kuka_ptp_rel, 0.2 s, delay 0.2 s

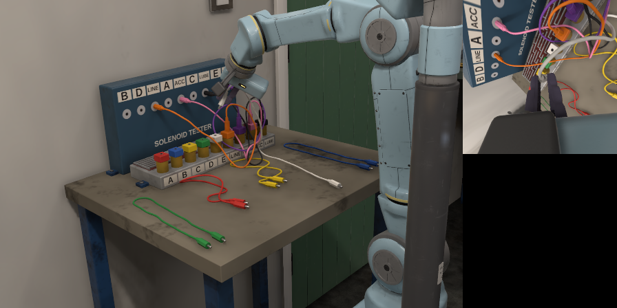R joints 6 1 5 100 -11 47 40, 552 -11 189, 63 0 -78, -63 -58 -51, 11. Torso joints 296. Camera -374 836 504, 69 -64 -34, -70 -72 -5

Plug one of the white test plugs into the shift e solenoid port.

PTP_REL {A1 1.52, A2 1.85, A3 1.52, A4 0.63, A5 1.31, A6 -3.81, A7 -18.01}
GRIP(5.6)
